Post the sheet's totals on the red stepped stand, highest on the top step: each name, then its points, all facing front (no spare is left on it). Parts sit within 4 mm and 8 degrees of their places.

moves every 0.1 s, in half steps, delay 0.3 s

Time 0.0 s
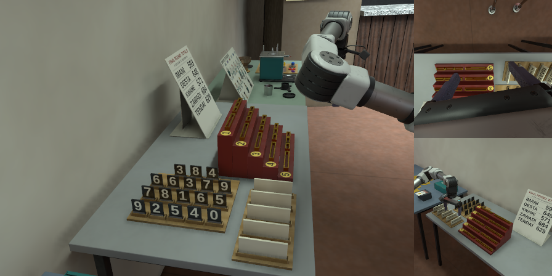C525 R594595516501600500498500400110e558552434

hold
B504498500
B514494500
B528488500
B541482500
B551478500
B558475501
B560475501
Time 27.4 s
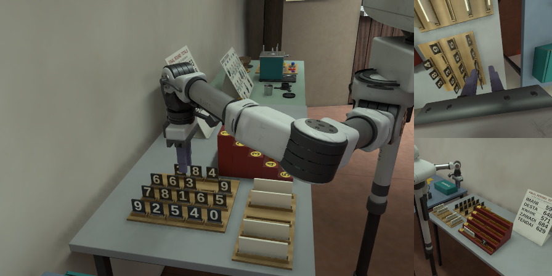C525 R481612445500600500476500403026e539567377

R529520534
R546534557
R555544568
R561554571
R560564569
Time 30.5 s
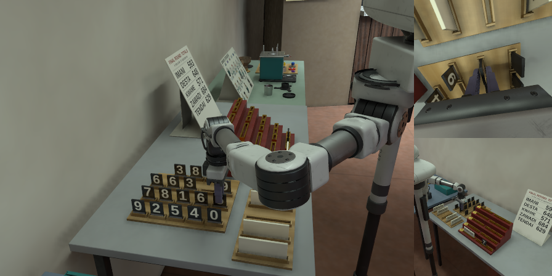C525 R503655471500600500475500403007e530585385

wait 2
R500478500
R501454502500498500500
R510428513501492502500
R522418527500486500500e492468509
R538416547500478500500
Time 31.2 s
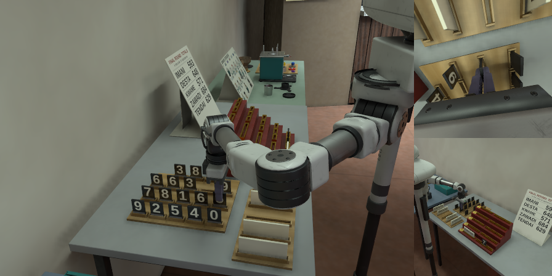C525 R503649471500600500476500403005e530582385

R549424562500472500500
R558436573500466500500
R560448578502462499500
R563460579502460499500
R561468580502460499500
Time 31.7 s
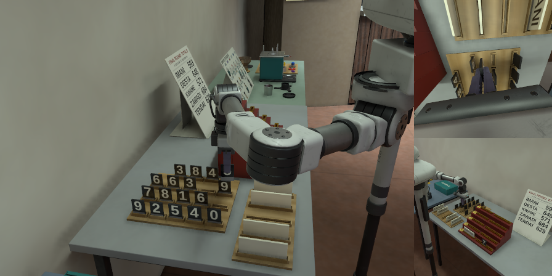C525 R512632483499600500495500400005e524573393

R561476580500460500500
R561480580500460500500
R560486578502460499500
R560488578502460499500
R559492577502460499500
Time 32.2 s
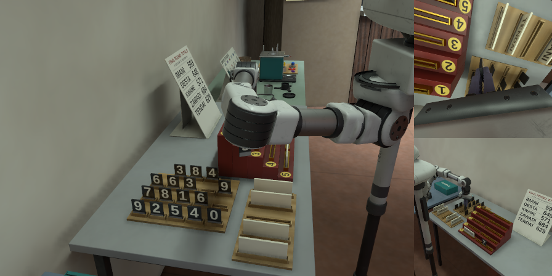C525 R528624503499600499529500404005e515564413

R559494577500460500500e484480598
R559498577500460500500
R559500577502460499500
R559504575502462499500
R559506575502460499500
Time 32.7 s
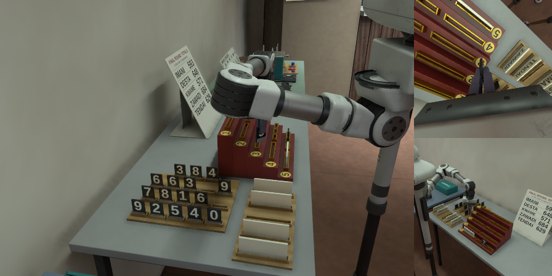C525 R543622522500600499560500420005e511558438

R561510576501460502500
R561514576501460502500
R561522576502462499500
R559532577502462499500
R559548575502462499500
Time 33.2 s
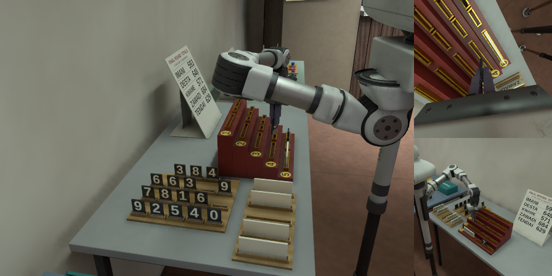C525 R559624541500600500583500445005e514554463

R554560571500464500500
R540568555502472499500
R525566536503482501500
R512554516
R506540506500498500500
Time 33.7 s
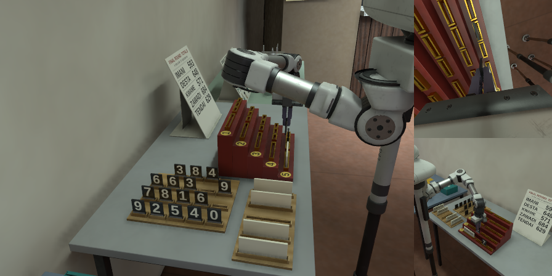C525 R572636559500600499596499473005e521559486

R500524500
R499514498500500500500
R500506500
R500502500
hold
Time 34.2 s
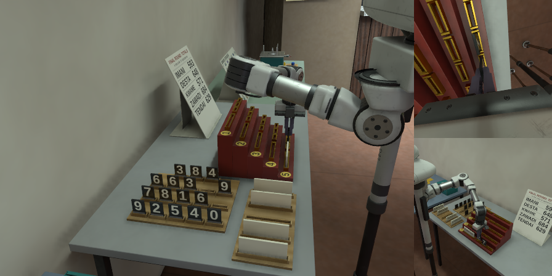C525 R574646561500600500597500476005e522564489

hold
R500508500
R501518502
R501528502
R500528500
R500522500
